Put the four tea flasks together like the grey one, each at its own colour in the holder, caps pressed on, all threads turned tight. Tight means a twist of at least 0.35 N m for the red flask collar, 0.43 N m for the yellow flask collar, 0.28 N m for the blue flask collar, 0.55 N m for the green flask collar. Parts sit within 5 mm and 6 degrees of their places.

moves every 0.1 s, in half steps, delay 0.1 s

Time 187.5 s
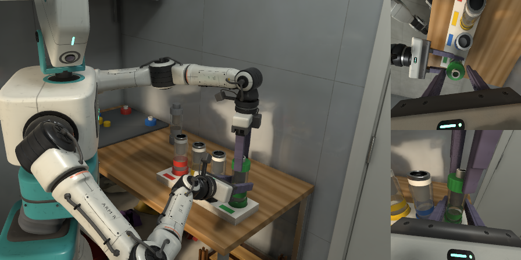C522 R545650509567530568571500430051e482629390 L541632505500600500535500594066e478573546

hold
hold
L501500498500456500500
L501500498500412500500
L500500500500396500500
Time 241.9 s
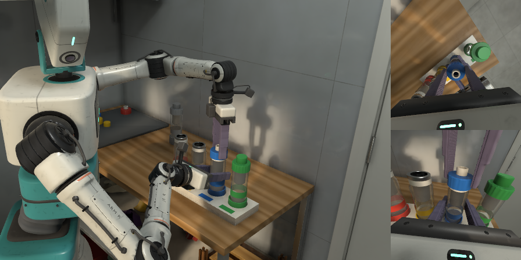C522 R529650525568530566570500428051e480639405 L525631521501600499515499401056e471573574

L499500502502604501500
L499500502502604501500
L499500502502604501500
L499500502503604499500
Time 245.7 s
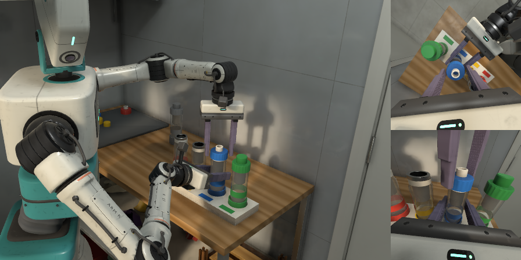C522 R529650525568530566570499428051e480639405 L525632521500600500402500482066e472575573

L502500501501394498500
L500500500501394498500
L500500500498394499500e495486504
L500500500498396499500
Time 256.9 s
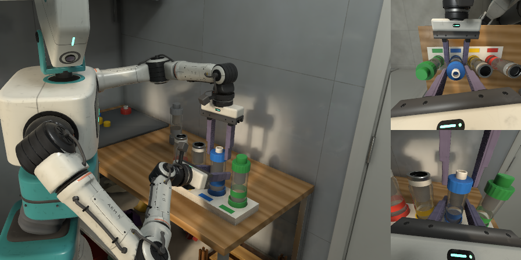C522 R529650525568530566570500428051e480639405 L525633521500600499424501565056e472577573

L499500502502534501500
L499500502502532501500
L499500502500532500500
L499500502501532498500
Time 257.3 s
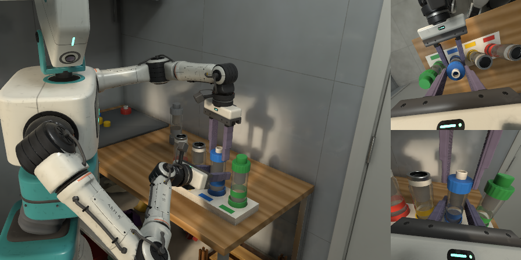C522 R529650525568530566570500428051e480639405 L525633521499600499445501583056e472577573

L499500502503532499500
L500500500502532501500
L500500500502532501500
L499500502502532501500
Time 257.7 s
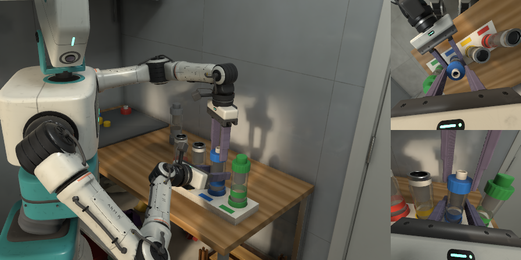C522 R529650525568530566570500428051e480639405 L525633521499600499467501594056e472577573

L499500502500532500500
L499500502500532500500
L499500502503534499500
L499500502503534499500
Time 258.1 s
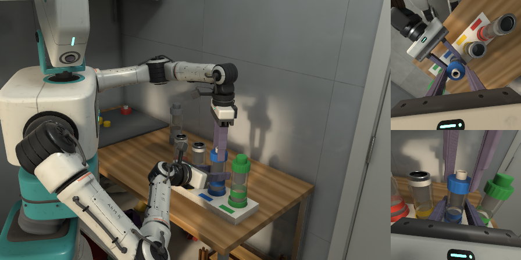C522 R529650524570531565568499427051e480639406 L525633521499600499488501599056e472578573

R500500500500498500500 L500500500500490500500
hold
hold
hold
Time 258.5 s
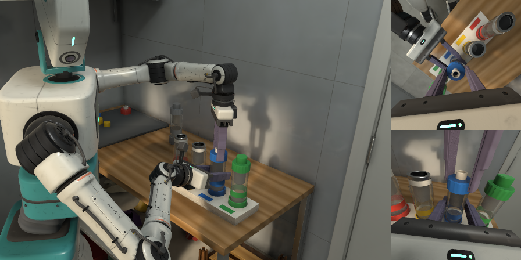C522 R529650525568531567570499429051e481639405 L525633520499600499489501599056e472578573

hold
L502500501500504500500
L502500501501512498500
L501500503503510499500
hold
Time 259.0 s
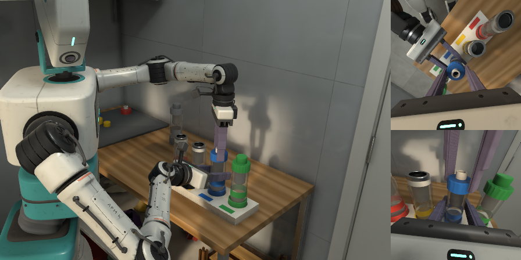C522 R529650524570531565568499427051e480639406 L525633520499600499492501600056e472578573

hold
L501500503503504499515
hold
hold
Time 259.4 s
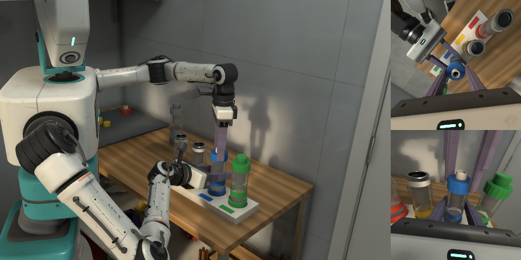C522 R530650524570531564567499426051e480640407 L525633520499600499493501600056e472578573

hold
L498500499
hold
hold
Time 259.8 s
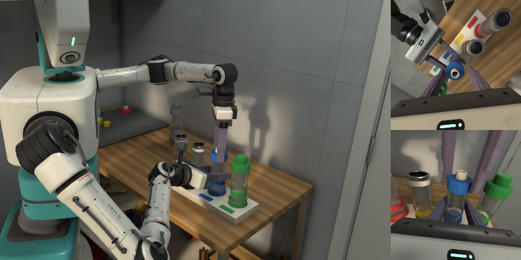C522 R529650524570530565568499427051e480639406 L525633521500600500494500600071e472577573

hold
L499476502500494500500
L495450504500486500500
L487438511499480502500
L480440521499474502500e484454517
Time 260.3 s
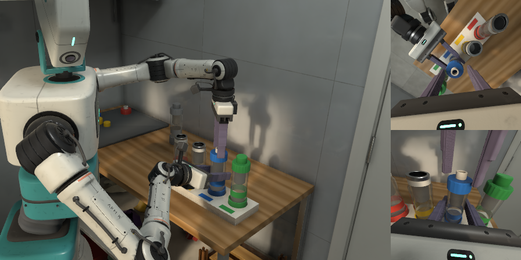C522 R529650524570530565568499427051e480639406 L525628521500600500489500599071e472575573

L467452537499468502500e470456540
L452468552499464502500e457464559
L441486564498458504500e446472571
L437498573498454504500
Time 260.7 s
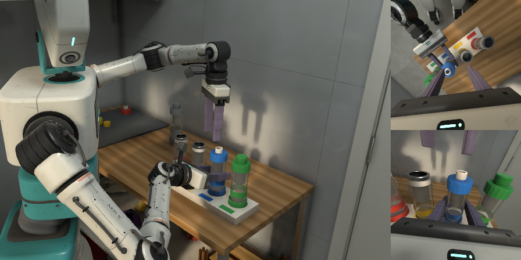C522 R529650524570530565569499427051e480639406 L517617529499600499467500594071e466566581

L436508575498452504500
L437514573500452504500
L438516569500452504500
L441518568498452504496
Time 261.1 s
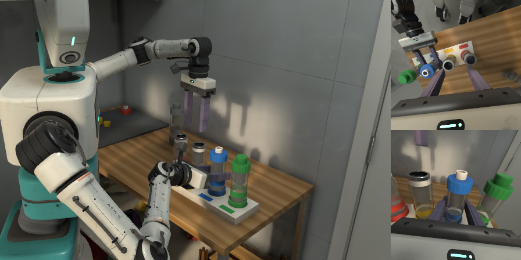C522 R529650524570530565569499427051e480639406 L504618545498600497436501576071e452566598

L442518567498452504500
L442518567498452504494
L445516566498452504500
L448516565496452503500
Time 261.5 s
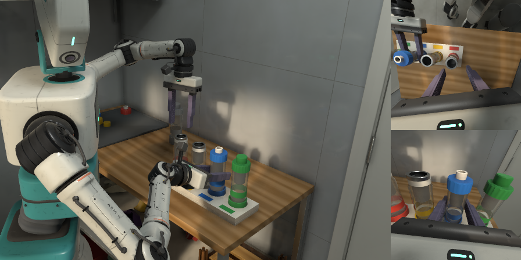C522 R529650524569530565569499427051e480639406 L491622560498600495412500548065e436570610

L448516565497452501500
L448516565499452502496
L448514563499452502500
L449514561497452501500
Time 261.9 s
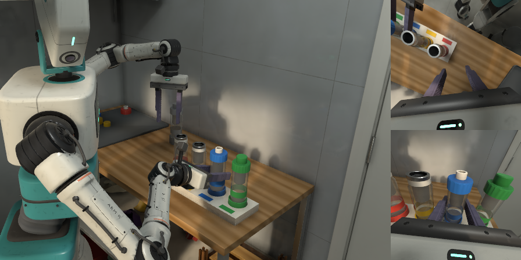C522 R529650524570530565569499427051e480639406 L479626574500600492401501513061e417575617

L449514561497452501500
L450514564497452501497
L450512564497452501500
L451512562497450501500
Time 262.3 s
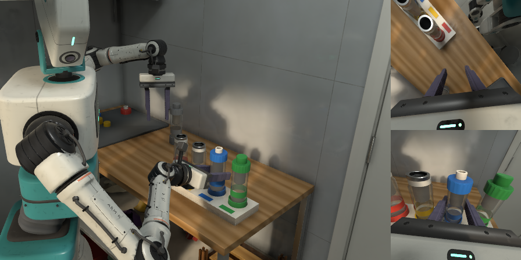C522 R529650524570530565569499427051e480639406 L468629588503599490403500476058e398581619

L451512562500450500500
L453512563500452500496
L453510563498452499500e434526479
L452510565498452499500e439528479
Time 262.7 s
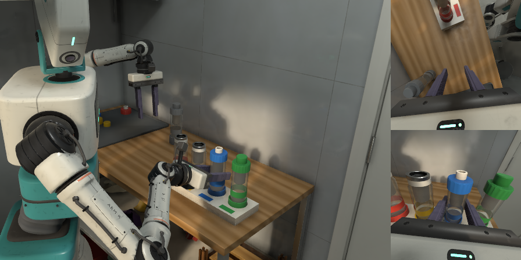C522 R529650524570530565569499427051e480639406 L457631601507599490419500442054e381585616

L450510564498452499500e444522477
L450510564498452499496e445516475
L452510565501452498500e454518476
L452510565501452498500
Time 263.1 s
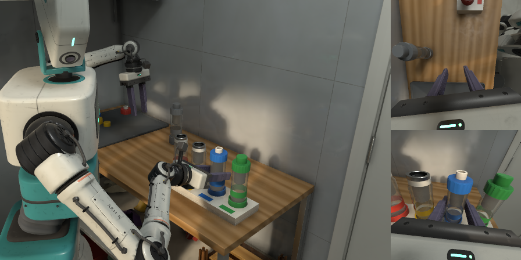C522 R529650524570530565569499427051e480640406 L447634616512599491445499416050e368590611

L452510565499452497500
L449512566501452498500
L450510569501452498500e472510481
L450510569501450498500e476514481
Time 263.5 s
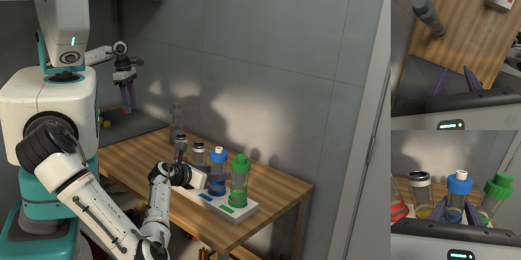C522 R529650524570530565569499427051e480639406 L436636630516599496479500402050e359593606

L449510570501450498500e478512482
L447510569501452498500e482504486
L447512569501452498500e484506487
L446512571501452498500e490500493
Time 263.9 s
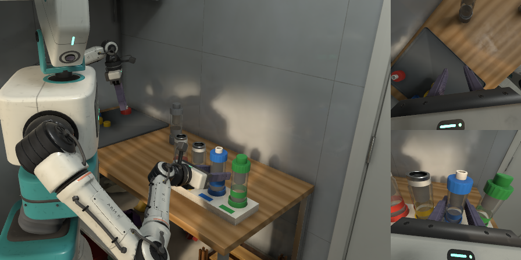C522 R529650524570530565569499427051e480639406 L425638645518598502516499401050e355595602

L446512573503452499500e492500494
L443512574503452499500e496502495
L443514574504452497500e500502500
L442518576504452497500e504500505
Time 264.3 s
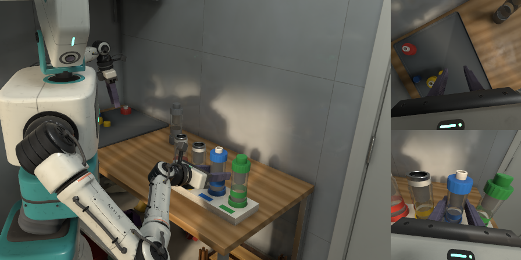C522 R529650524570530565569499427051e480639406 L413641661517598509551499414050e353595601

L441518577503452499500e508498506
L440520579503452499500e514494512
L438524583504452500500e519494515
L441526577504454500500e523494517
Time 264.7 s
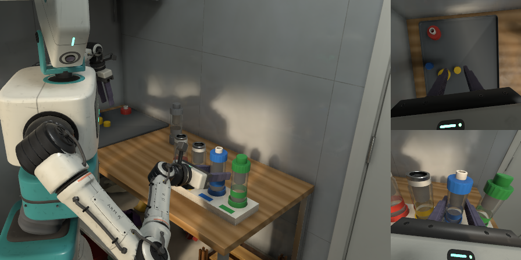C522 R529650524570530565569499427051e480639406 L400645678514598516579499438050e355595603

L463516548504472500500
L487504516
L499500502502498501500
hold
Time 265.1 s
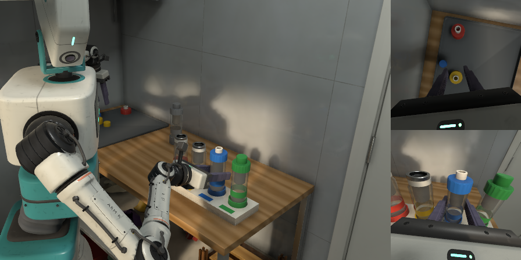C522 R529650524570530565569499427051e480639406 L391649689511597521590499457050e358594605

hold
L478516529502484501500
L455532555502470501500
L455538555501474498500
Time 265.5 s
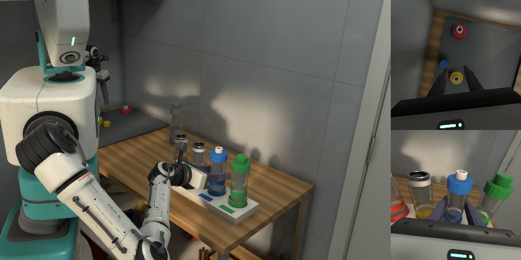C522 R529650524570530565569499427051e480639406 L389650691509597522592500462050e360594606

L470536540501486498500
L482532525502494501500
L492524511
L495514504
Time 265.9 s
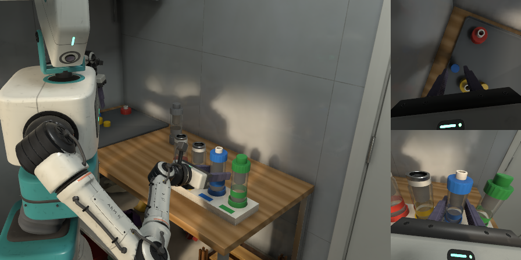C522 R529650524570530565569499427051e480639406 L382658700507597523597499474050e367592611

hold
hold
hold
hold
L502516501
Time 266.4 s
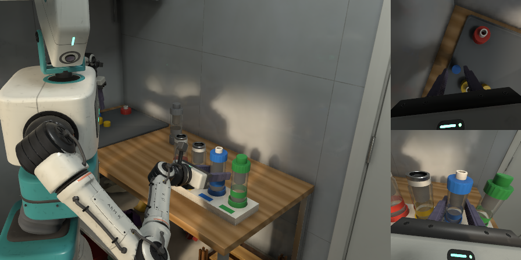C522 R529650524570530565569499427051e480639406 L381660701506597523597500474050e368593611

L502530501e506514501
L501536503
L499534502
L500524500
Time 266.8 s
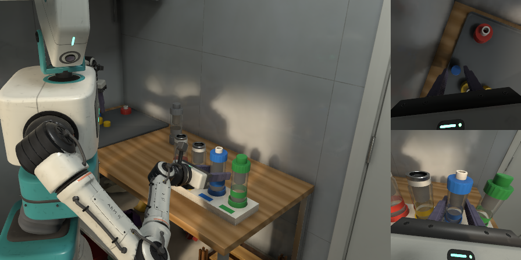C522 R529650524570530565569499427051e480639406 L382665701506597523597500474050e369595611

L500516500
L500508500
hold
hold
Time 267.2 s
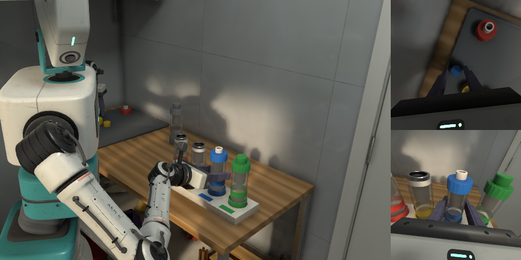C522 R529650524570530565569499427051e480639406 L382669701506597523597500474050e370596611

L500500500500500500471
hold
hold
hold
hold
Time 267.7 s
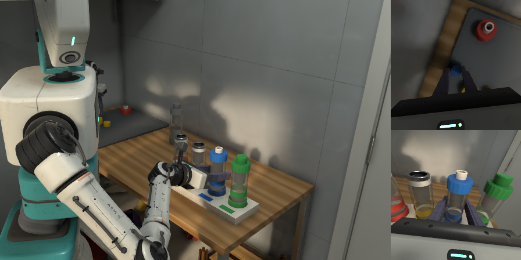C522 R529650524570530565569499427051e480639406 L382669701506597523597500474033e370596611

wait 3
L514480491
L533460481500502500500
L553450465500506500500
L569450451500510500500e464504479
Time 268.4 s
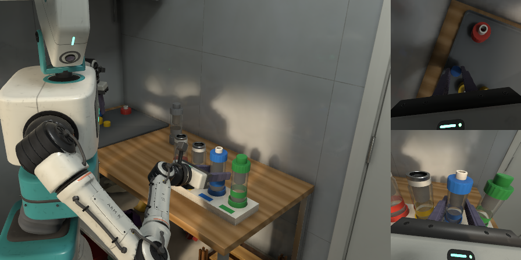C522 R529650524570530565568499427051e480639406 L385665699506597523596500473033e367595610

L577454441498510499500
L580460434498510499500
L580464429498512499500
L578466426498512499500e489504492
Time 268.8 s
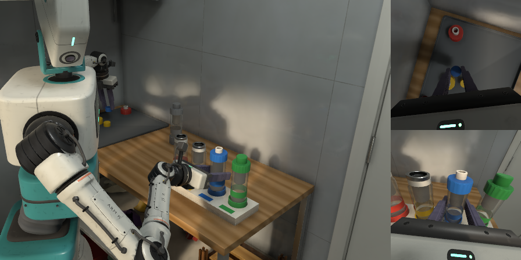C522 R529650524570530565568499427051e480639406 L401654687508597524594501467033e359595606

L575468422496512498500e494506494
L576470420496512498500e498500499
L574472419498514499500e502500501
L573472418498514499500e510498507
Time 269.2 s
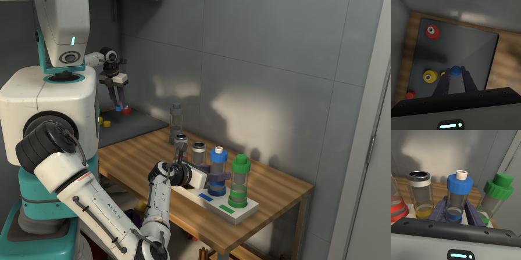C522 R529650524570530565568499427051e480639406 L418647671510597523591500459033e357595604

L572472416498514499500e511496508
L569474412497514501500e519498512
L568474414497514501500
L566476413498514499500
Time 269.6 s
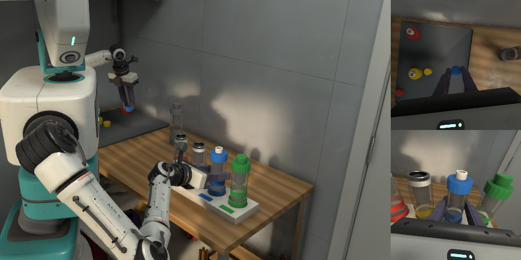C522 R529650524570530565568499427051e480639406 L433641652512597522586501449033e359595606

L566476410498514499500
L564476409498514499500e540490523
L563476411498514499500
L563474411498514499500
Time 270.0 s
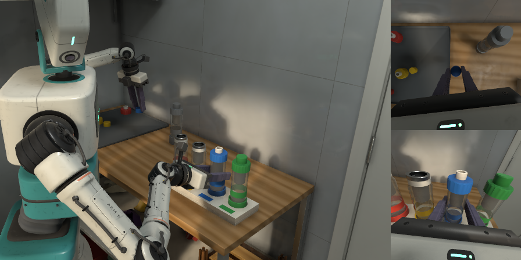C522 R529650524570530565568499427051e480639406 L447635633514597520581500441033e366592610

L561476410497514501500
L559476409497514501500
L562476408498514499500
L560476407498514499500
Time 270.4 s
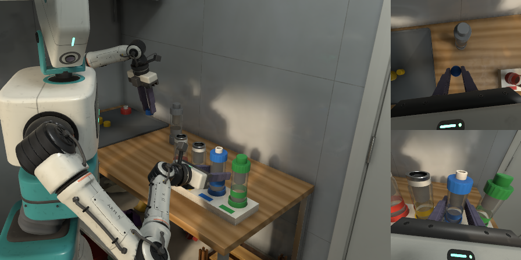C522 R529650524570530565568499427051e480640406 L460630613516597518574500433033e379587616

L559476409500514500500
L559476409500514500500e591460507
L559476409498514499500
L559476409498514499500
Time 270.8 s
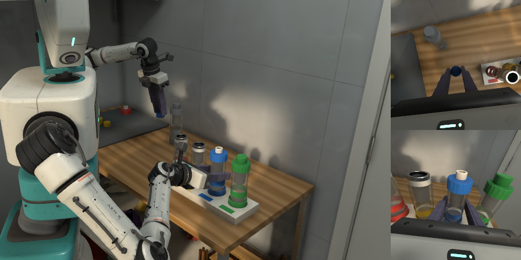C522 R529650524570530565568499427051e480639406 L473625593518597517566501425033e399579619

L559478407498514499500
L560476407498514499500
L559476409498512499500
L559478409498512499500e593460457
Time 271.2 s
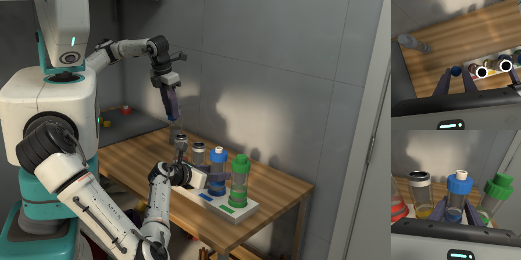C522 R529650524570530565568499427051e480639406 L486619573519597514558500419033e422570615

L562478408499512497500e588460449
L562478408501512498500
L563480411500512500500
L565480412498512499500
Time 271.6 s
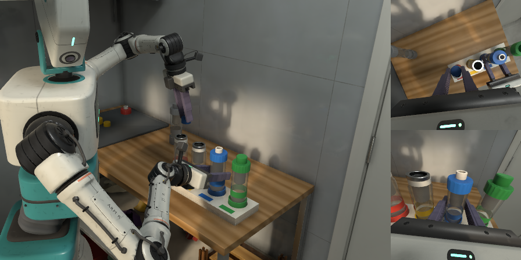C522 R529650524570530565568499427051e480639406 L499614553521597513551500414033e442562604

L565482412499512497500
L566486413499512497500
L564496421499510497500
L559506432498508499500
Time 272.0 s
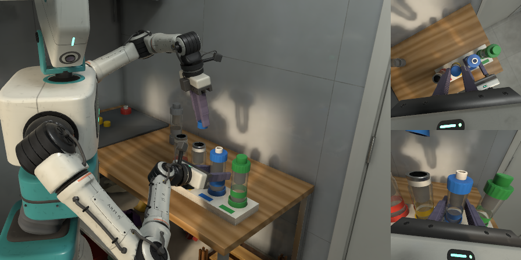C522 R529650524570530565568499427051e480639406 L514611533521597511543500410033e458558588

L547520450498506499500
L536530467499504497500
L520532483
L508526493
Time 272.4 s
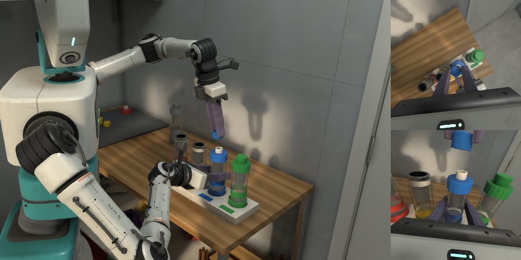C522 R529650524570530565568499427051e480639406 L524614521522597509539500408033e467559576

L501516498
L500506500
hold
hold
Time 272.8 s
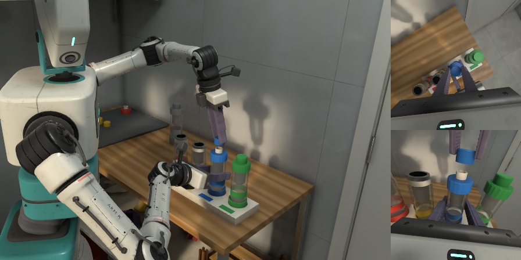C522 R529650524570530565569499427051e480639406 L525618520523597509539499408033e467561576

hold
L500512500500508500500
L500522500500518500500
L500522500500528500500e494508515
L500516500500534500500
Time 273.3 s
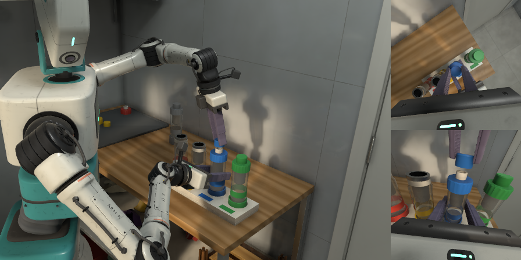C522 R529650524570530565569499427051e480639406 L525620520523597507533499406033e467563577

L500510500500538500500
L500508500500538500500
L500506500500538500500
L500508500500538500500
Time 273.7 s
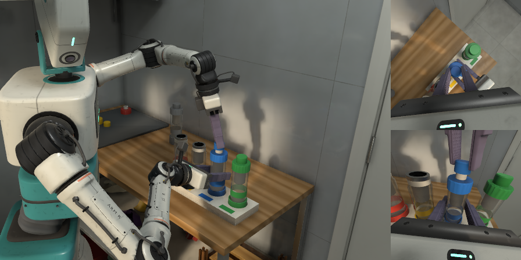C522 R529650524569531565568499427051e480639406 L525623520524597501506500400033e466564580

L502510501500538500500
L502510501499536502500
L502510501499522502500
L502512501500508500500
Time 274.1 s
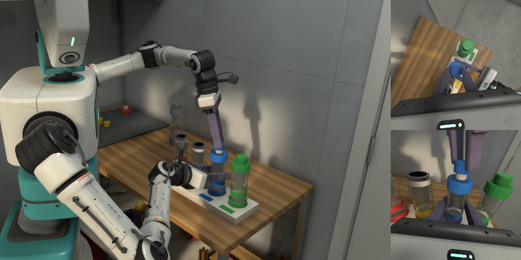C522 R529650524570531565568499427051e480639406 L525623520524597494478500402033e464567584

hold
hold
L502508501499508502500
L502504501499516502500
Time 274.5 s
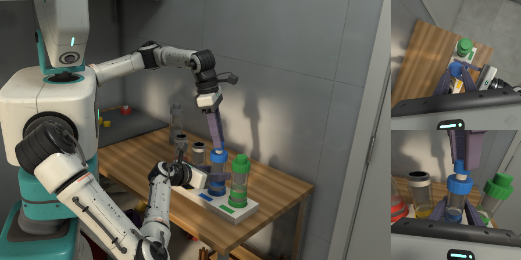C522 R529650524570531565568500427051e480639406 L525623520524597493474500403033e464567584

L502504501499526502500
L502504501500534500500
L500504500500538500500
L500504500500538500500
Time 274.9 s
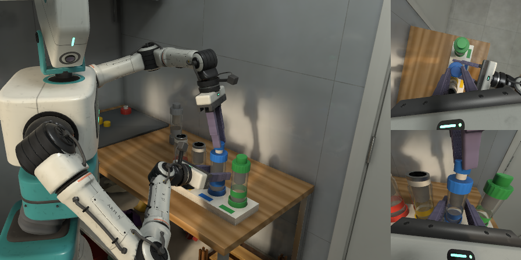C522 R529650524570531565568500427051e480639406 L525622520522597489457499410033e464569585

L501502498500538500500
L501500498500538500500
L498500499500538500500
L498500499500538500500
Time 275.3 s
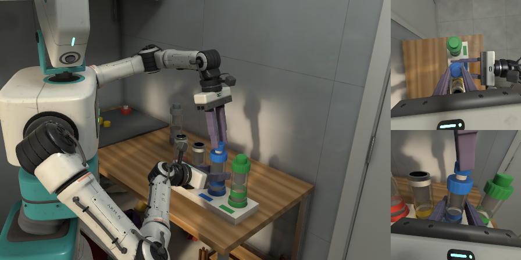C522 R529650524570530565569499427051e480639406 L525623520518597483432500426033e464571586

L500502500500538500500
L500506500500536500500
L500506500500522500500
L500502500
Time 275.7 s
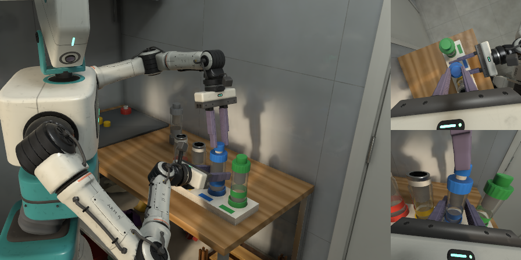C522 R529650524570530565569499427051e480639406 L525624520512597479414499448033e464573586

hold
hold
L500504500
L500508500
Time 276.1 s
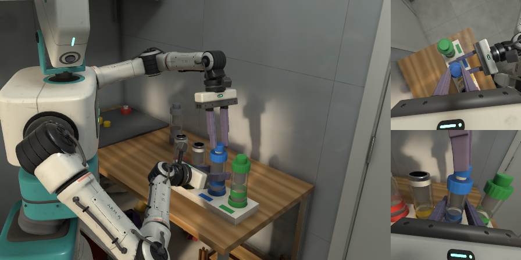C522 R529650524570530565569499427051e480639406 L525624520512597478413500451033e464573586

L500510500500502500500
R500500500500500500517 L500508500500502500510
L500504500500500500509
hold
